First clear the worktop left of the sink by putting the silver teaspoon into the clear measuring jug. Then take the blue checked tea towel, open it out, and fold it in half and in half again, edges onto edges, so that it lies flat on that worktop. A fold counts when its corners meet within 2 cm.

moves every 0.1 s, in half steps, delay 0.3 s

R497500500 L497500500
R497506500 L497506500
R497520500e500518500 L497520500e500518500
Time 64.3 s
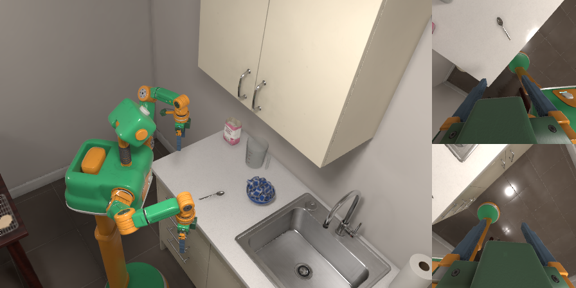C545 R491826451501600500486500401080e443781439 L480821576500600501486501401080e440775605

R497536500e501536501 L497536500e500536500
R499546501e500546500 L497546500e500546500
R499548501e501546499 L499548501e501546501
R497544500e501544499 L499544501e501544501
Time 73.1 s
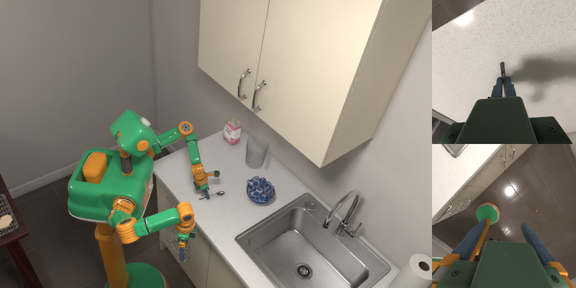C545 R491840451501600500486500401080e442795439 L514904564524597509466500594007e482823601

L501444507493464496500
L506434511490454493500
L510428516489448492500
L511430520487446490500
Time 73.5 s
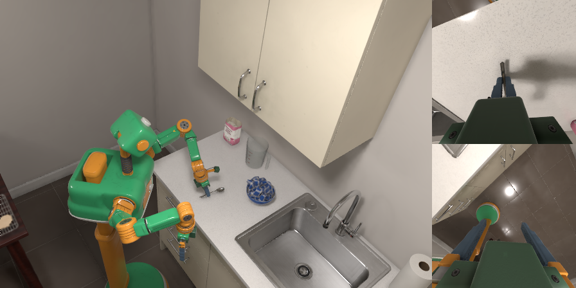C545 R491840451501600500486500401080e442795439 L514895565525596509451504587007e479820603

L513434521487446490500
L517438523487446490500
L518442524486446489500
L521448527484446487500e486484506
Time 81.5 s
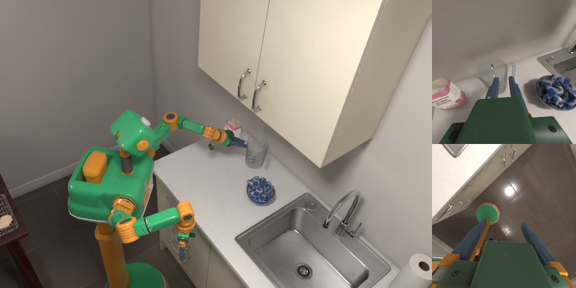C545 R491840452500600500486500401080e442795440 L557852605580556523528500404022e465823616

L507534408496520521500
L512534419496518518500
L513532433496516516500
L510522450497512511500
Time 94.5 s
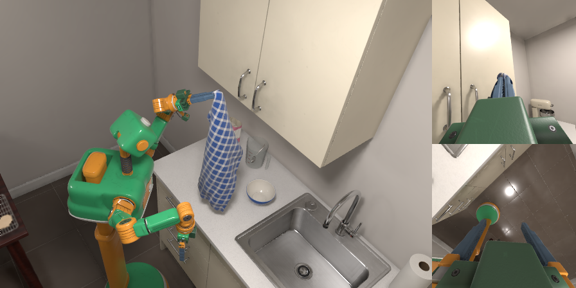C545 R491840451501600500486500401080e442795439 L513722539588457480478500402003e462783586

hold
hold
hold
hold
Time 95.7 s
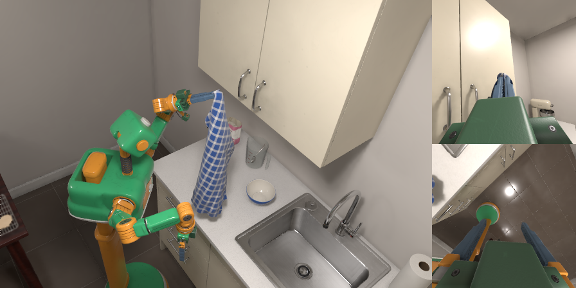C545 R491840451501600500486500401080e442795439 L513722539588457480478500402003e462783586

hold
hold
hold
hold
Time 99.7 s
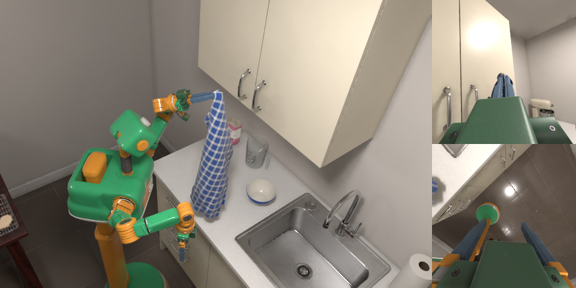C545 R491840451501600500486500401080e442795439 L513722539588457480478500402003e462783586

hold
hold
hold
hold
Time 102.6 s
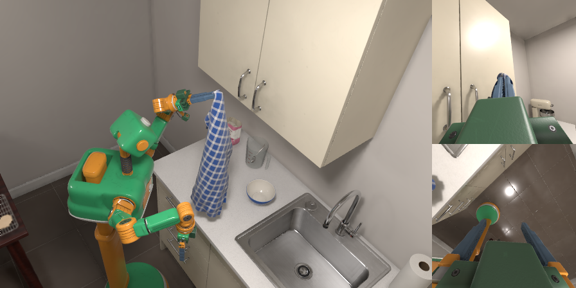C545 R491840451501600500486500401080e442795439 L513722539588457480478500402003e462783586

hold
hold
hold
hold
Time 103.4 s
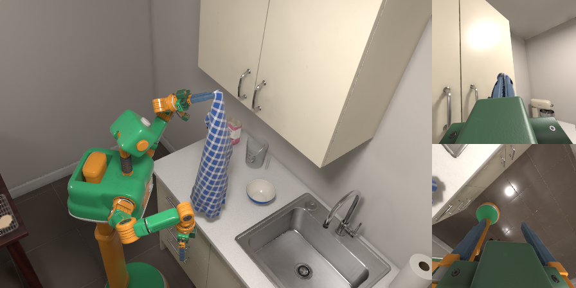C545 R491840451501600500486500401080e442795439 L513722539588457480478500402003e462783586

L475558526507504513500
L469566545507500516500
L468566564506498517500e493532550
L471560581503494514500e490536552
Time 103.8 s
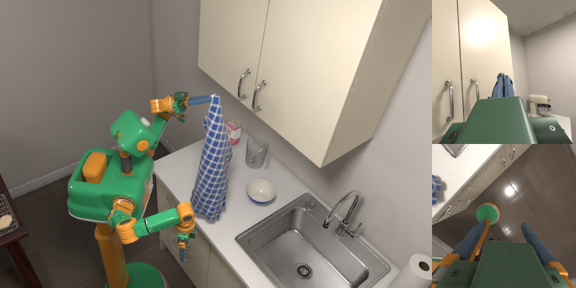C545 R491840451501600501486501401080e442795439 L510730542590463476475502403003e461786593

L475554591501490513500e483540554
L481552596501490510500e478548557
L486556593500494508500
L492562593500494511500
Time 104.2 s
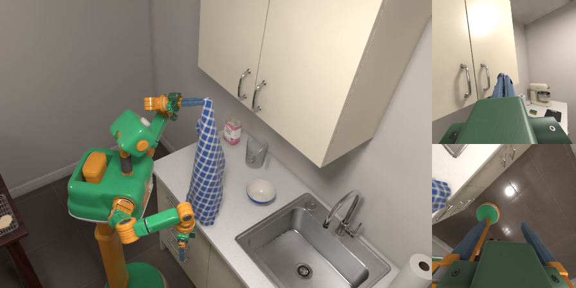C545 R491840451501600501486501401080e442795439 L504743558594473479479502402003e459794605

L497568591500494514500
L499572586500490520500
L499578581497488525500
L500584574496484530500
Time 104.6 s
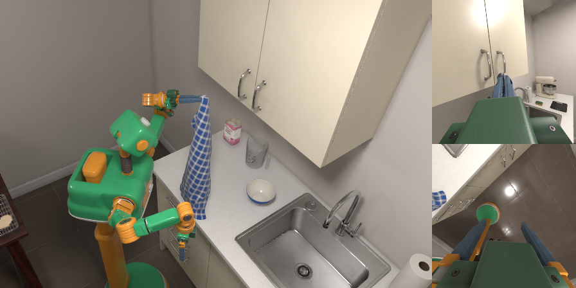C545 R491840452501600501486501401080e443795440 L502756577596479483482501402003e454809617

L500590571496482533500
L502594566494482534500
L503596565494482534500
L502588558496484533500
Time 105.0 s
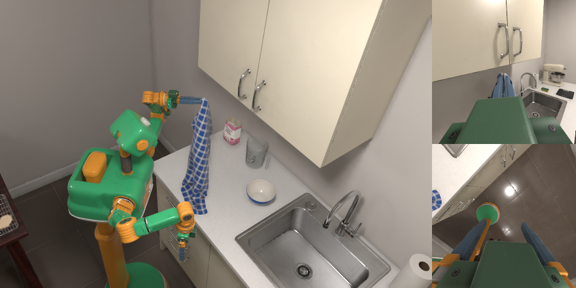C545 R491840452501600500486500401080e443795440 L502774594600498493493496400003e448820621

L499574550496486530500
L499552535496488521500
L499532521499492513500
L497516508
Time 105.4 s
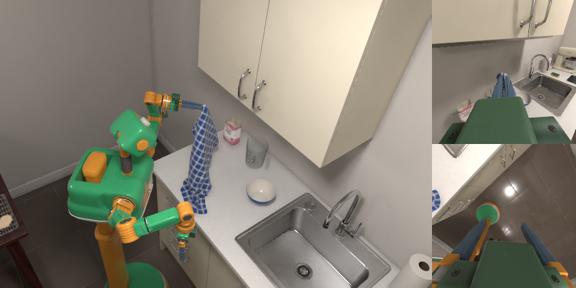C545 R491840452501600500486500401080e443795440 L503793606598520503505493400003e444827623

hold
L496500499499500501500
hold
hold
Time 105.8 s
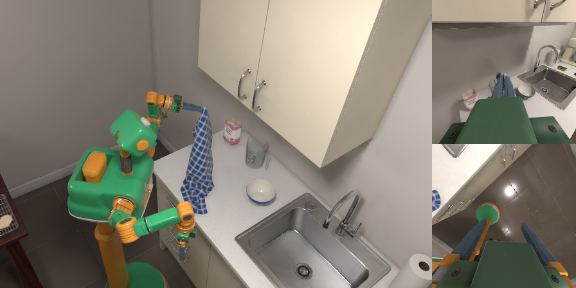C545 R491840452501600500486500401080e443795440 L503797609596526506509492401003e442829623

hold
hold
L497498497
L499498496
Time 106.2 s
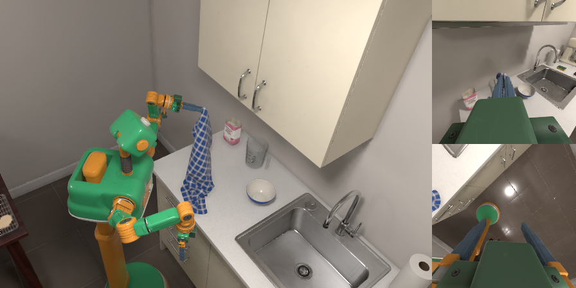C545 R491840452501600500486500401080e443795440 L503797609596527506509492401003e443829623

hold
L497498497
hold
hold
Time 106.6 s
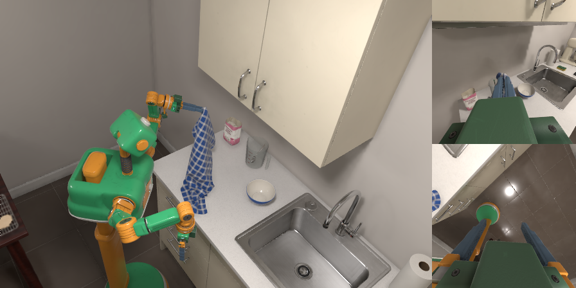C545 R491840452501600500486500401080e443795440 L503797609596527506509492401003e443828623

hold
hold
hold
hold
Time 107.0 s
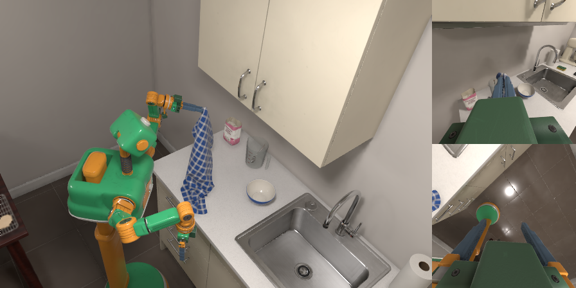C545 R491840452501600500486500401080e443795440 L503797609596527506509492401003e443828623

hold
hold
hold
hold
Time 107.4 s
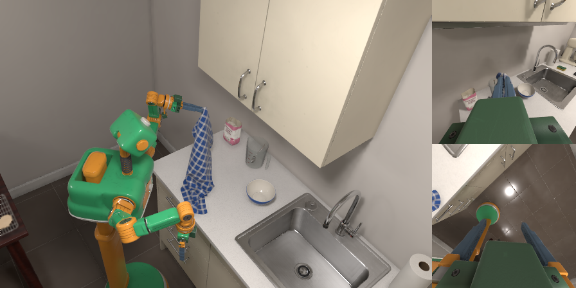C545 R491840452501600500486500401080e443795440 L503797609596527506509492401003e443828623

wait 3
R500504511501506499460
R504510527501514499460e511508500
R510516547503524497460e520512500
R516522566506534497500
R520530588507544496500
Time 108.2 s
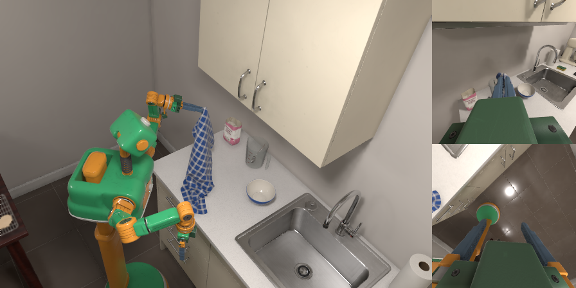C545 R491841453501600501483501402059e443795440 L503797609596527506509492401003e443828623

R523534602510550496500
R526534607511552494500
R526534607511554494500
R524536606510554496500e536482558
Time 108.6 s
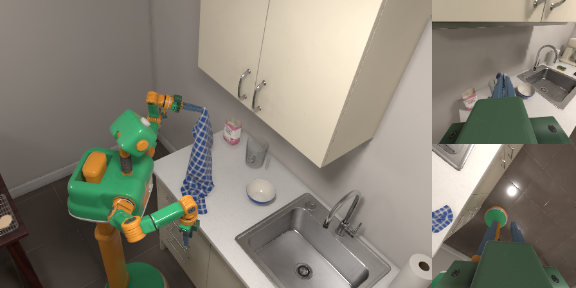C545 R495846469503600503457504410030e449795444 L503797609596527506509492401003e443828623

R524538603510554496500e534484565
R523542596511554497500e534494565
R519548589513554499500e534504562
R517554579513552501500e533512558
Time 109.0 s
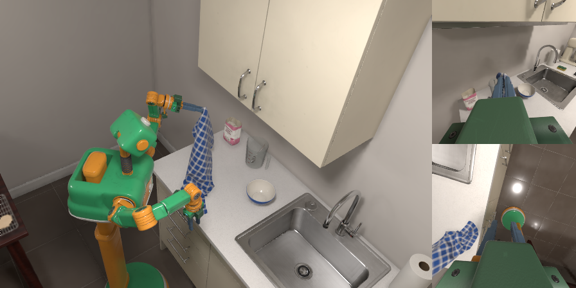C545 R501854491507600506426509433030e458791457 L503797609596527506509492401003e443828623

R516560572514552503500e533518558
R516562569516552504500
R513564569514554506500
R514564568514554506500
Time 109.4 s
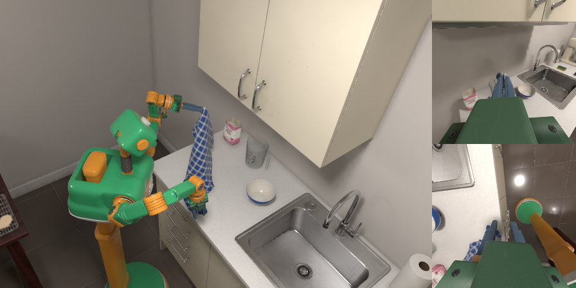C545 R505865510509599509407512466030e465793470 L503797609596527506509492401003e443828623

R514564568513554504500e533550547
R516564566513552504500e533562541
R517562565513552504500e528570540
R516556558510548504500e520568540
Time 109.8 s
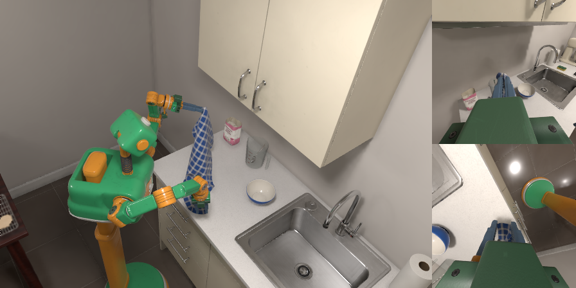C545 R508879524509599514400508505030e472801482 L503797609596527506509492401003e443828623

R511548548510542504500e513558535
R507534535507530501500e507546524
R506522523506520500500
R501510510
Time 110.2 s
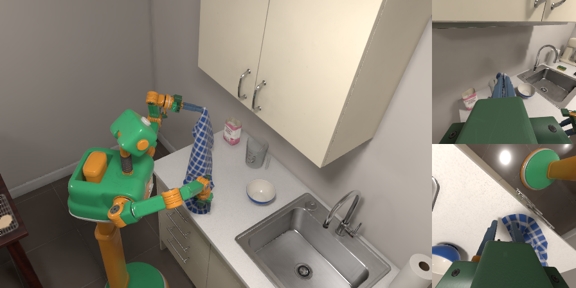C545 R512891538510598517408502540030e476815490 L503797609596527506509492401003e443828623

hold
hold
hold
hold
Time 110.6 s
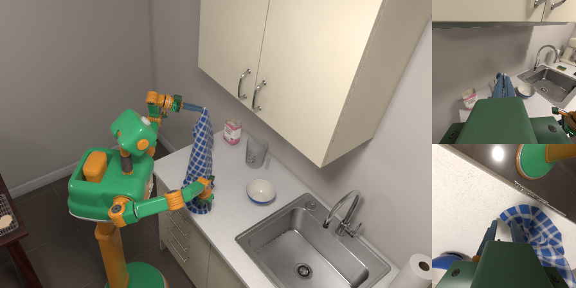C545 R513896542511598519414500551030e477819492 L503797609596527506509492401003e443828623

R497500497
R496500496
hold
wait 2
R496504493
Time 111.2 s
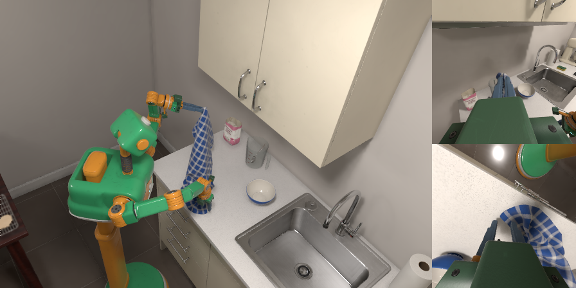C545 R513896542511597519414500551030e477819491 L503797609596527506509492401003e443828623

R496510490
R497518489e504518490
R496526490e506526489
R496526493e504526493
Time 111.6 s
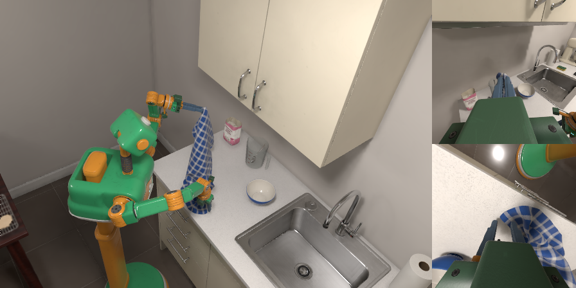C545 R513897541511597519414500551030e477819491 L503797609596527506509492401003e443828623

R497520497e501520499
R496514499e501518501
R496508499e501514501
R496506499e500510500
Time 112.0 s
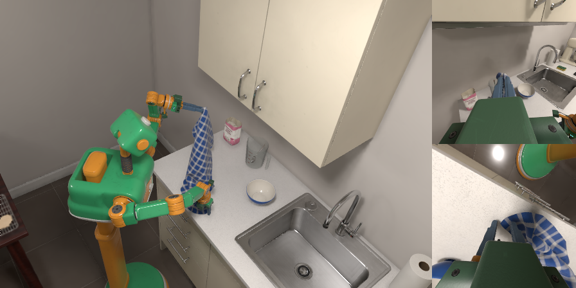C545 R512902540511597520414500551030e478824489 L503797609596527506509492401003e443828623

Re500510500
R499508499
hold
hold
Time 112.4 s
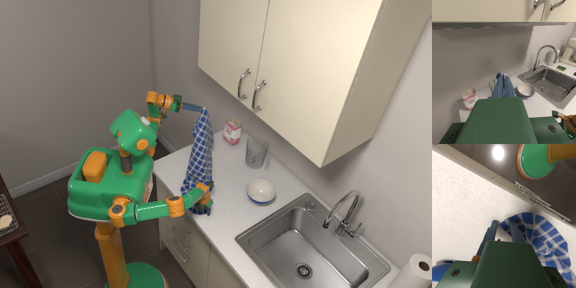C545 R512902540511597520414500551030e478826488 L503797609596527506509492401003e443828623

hold
hold
R499506499
R499504499
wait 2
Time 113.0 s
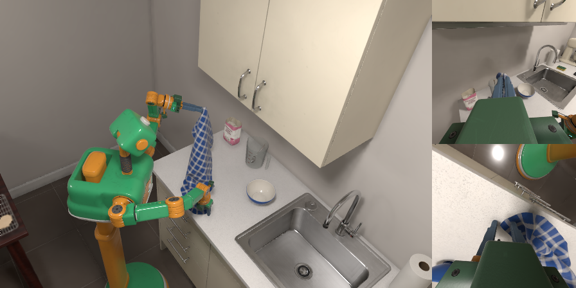C545 R512902540511597520414499551030e478826488 L503797609596527506509492401003e443828623

hold
hold
R499504499499500499470
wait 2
R499502496
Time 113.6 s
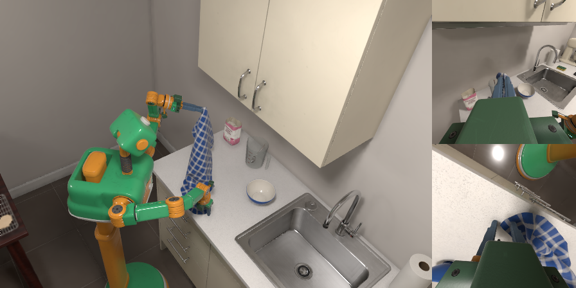C545 R512902540511597520414499551018e478826488 L503797609596527506509492401003e443828623

hold
hold
hold
hold
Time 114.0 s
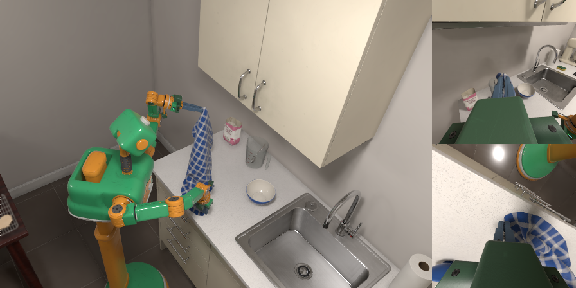C545 R512902540511597519414500551002e478826488 L503797609596527506509492401003e443828623

hold
hold
hold
hold
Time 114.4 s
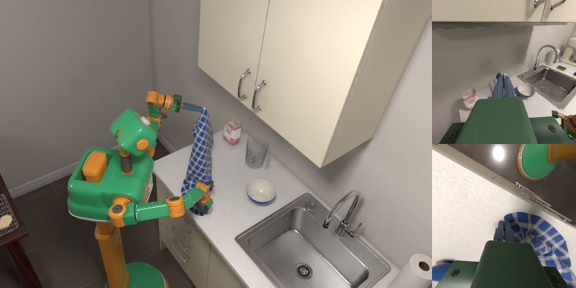C545 R512902540511597519414500551002e478826488 L503797609596527506509492401003e443828623

hold
hold
hold
hold
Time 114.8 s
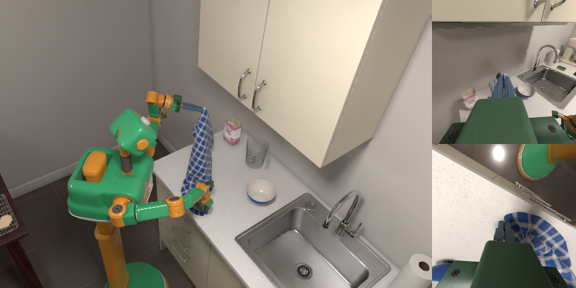C545 R512902540511597519414500551002e478826488 L503797609596527506509492401003e443828623

hold
hold
hold
hold
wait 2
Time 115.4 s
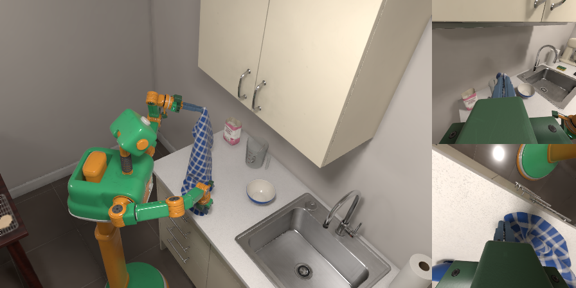C545 R512902540511597519414500551002e478826488 L503797609596527506509492401003e443828623

hold
Le482504499
Le449500500
R497500497501502499500e499502504 L497500500e400486496
R497488494 L496498504501498499500e417488493
R499472490503502497500 L494496511504498499500
R501446487506504497500 L494500523504498499500
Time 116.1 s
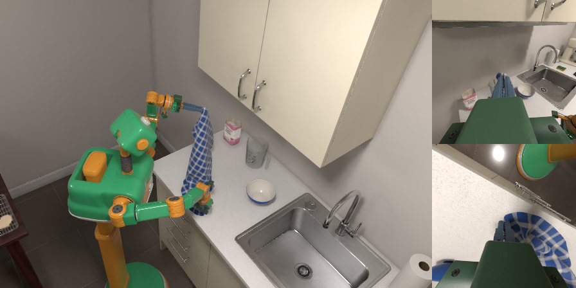C545 R512902540511597519414500551002e478826488 L503798609596527506509491401003e433827623

R501426482507508496500 L493504535506496500500
R501406476508510494500 L490504547507494501500
R504394467511510491500 L489504551507492504500
R508392460513510490500 L489504545506492506500
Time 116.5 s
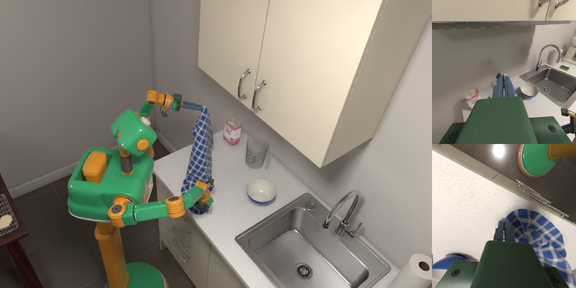C545 R513892538515596522416500554002e478818482 L502798614596526509511495401003e427828622

R513396456511510489500 L492504540503492506500
R517400449513510487500 L493506535501492507500
R521402445513510484500 L493508533500492508500
R522402441514510483500 L493506530500492508500
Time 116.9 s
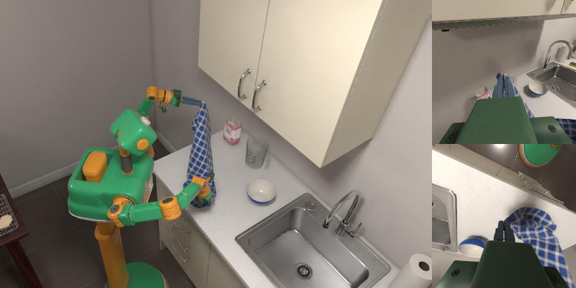C545 R515870530523593529420501560002e473805470 L501799624595529514515499401003e425828622

R522402441514510483500 L492506528499492507500
R521402439513510482500 L492506528497492508500
R522402441513512482500 L492506528499492510500
R524406442514512480500 L493508527500492508500
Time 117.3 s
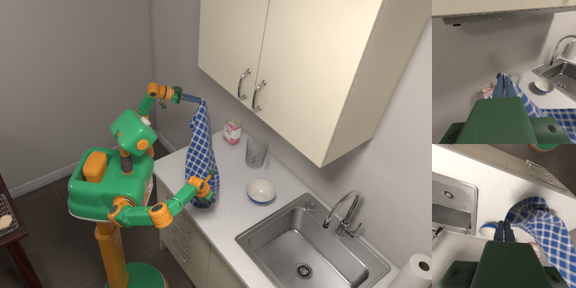C545 R520849519536586537425504566002e465800456 L500801631592535518520499402003e425827622

R524410445514512477500e463488469 L494508525499492507500
R522414446514514474500 L493508524499492507500
R520420449513514476500 L492508523499492507500
R518426453511514477500 L492508520499494507500
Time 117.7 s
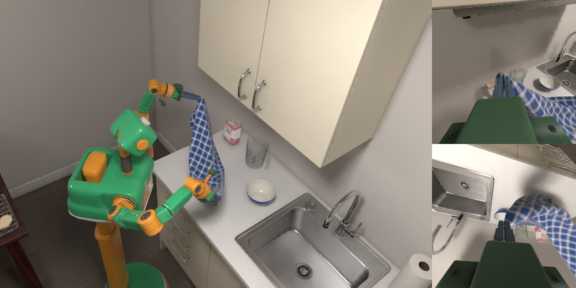C545 R525829507551575542431507572002e458798448 L499802637588541522525499403003e426825622

R517432458507514479500 L493506518499494507500
R514442463506512483500 L494506517499494504500
R513452467503510489500 L494504514499494504500
R508466477501508493500 L494502509
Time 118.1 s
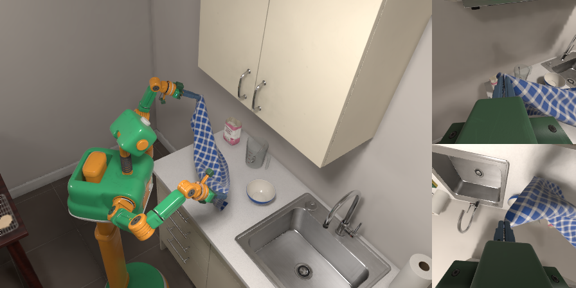C545 R529813498566563542439512579002e452797444 L498804642585546525529499404003e427823622

R503478486500504494500 L496502504
R500490492501502496500 L496500501501498501500
hold
hold
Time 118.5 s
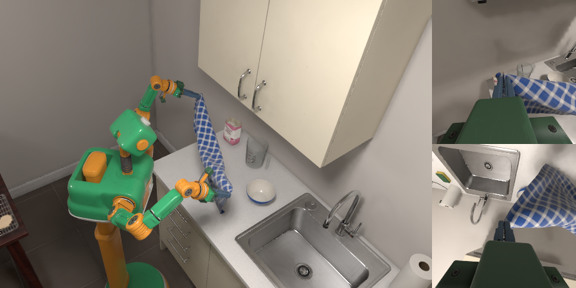C545 R531806493572558539444514582002e451796444 L497805645583548527531499405003e427822622

hold
hold
hold
hold
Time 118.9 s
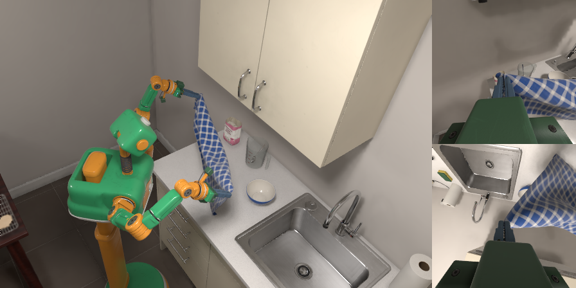C545 R531805493572557539445514582002e451796443 L497805645583549528532500405003e427822622

hold
hold
hold
hold
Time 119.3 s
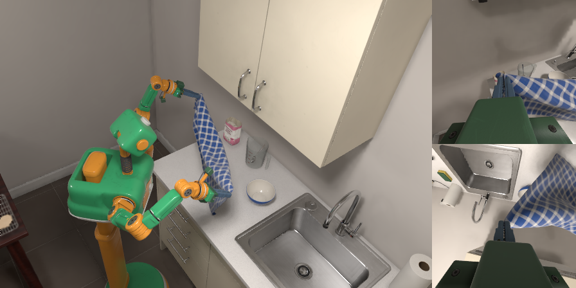C545 R531805493572557539445514582002e451796443 L497805645583549528532500405003e427822622

hold
hold
hold
hold
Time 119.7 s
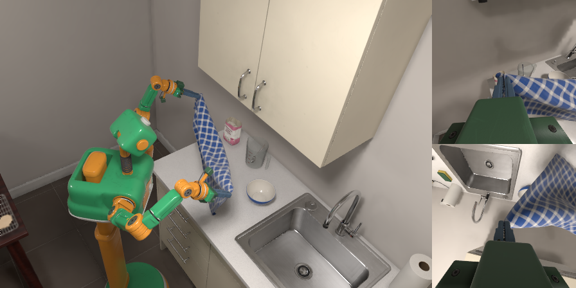C545 R531805493572557539445514582002e451796443 L497805645583549528532500405003e427822622

hold
hold
hold
hold
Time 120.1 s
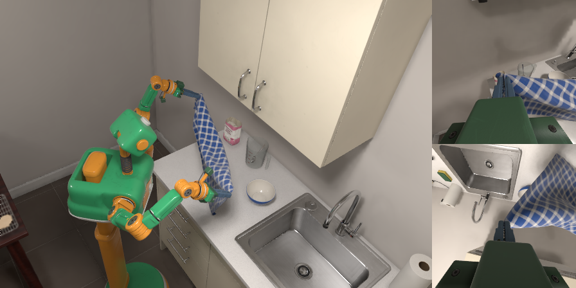C545 R531805493572557539445514582002e451796443 L497805645583549528532500405003e427822622

hold
hold
hold
R497508497499500501500 L497508497497500503500
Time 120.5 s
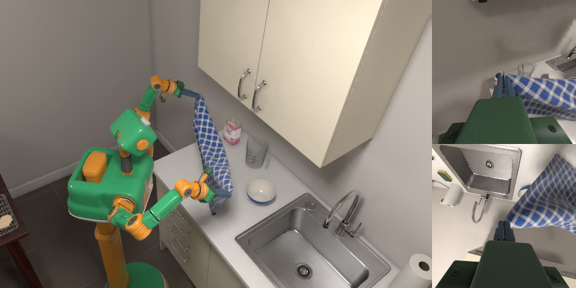C545 R531805493572557539445514582002e451796443 L497805645583549528532500405003e427822622

R496522499 L497522497496498507500
R496540499496498501500 L496540496494498517500
R494554497494498503500 L494556494493496524500
R494570497493498504500 L494572494490494530500
R492578497493496507500e499516487 L490582493487494533500
